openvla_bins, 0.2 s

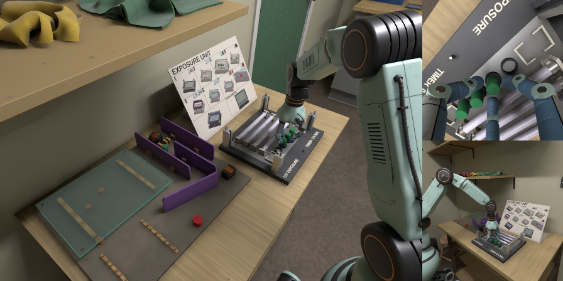R 268 -9 969, -2 76 65, -94 -24 26, 30, tips 0 -23 146, 20 11 147, -20 12 147. Base. Camera 690, 2 -75 -66

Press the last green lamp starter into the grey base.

123 120 121 128 133 133 53 128 128 128 128 128 128 128 128 128 128 128 128
